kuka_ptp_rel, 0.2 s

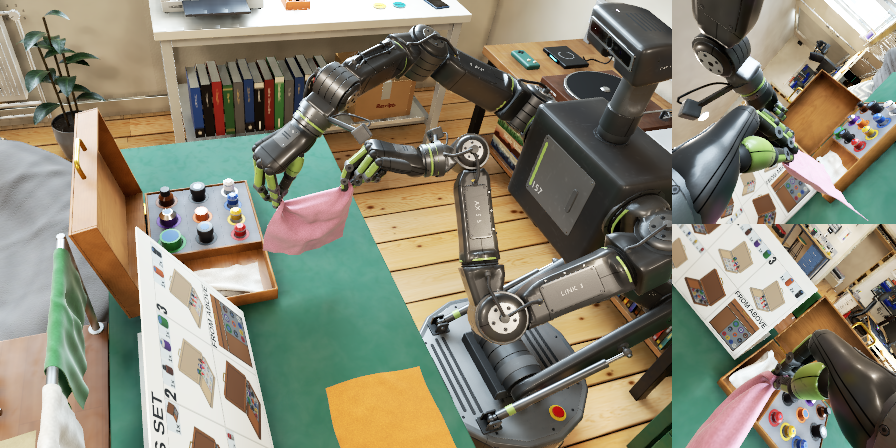R joints 117 13 -108 55 100 -55 23, 679 -50 990, 13 1 -99, 93 35 13, 0, tips 15 41 126, 25 49 125, 5 48 126, -10 43 56, -22 42 51. L joints 67 2 -53 112 -4 -94 39, 537 -54 995, 70 -1 -71, -69 26 -68, 0, tips 15 -45 125, 26 -50 126, 6 -52 127, -10 -42 56, -22 -42 51. Torso joints 236. Base. Camera 840 666 1635, -27 -67 -69, -95 30 8

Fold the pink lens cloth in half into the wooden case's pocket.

L: PTP_REL {A1 6.19, A2 4.08, A3 -6.09, A4 -0.01, A5 5.37, A6 -0.17, A7 7.93}
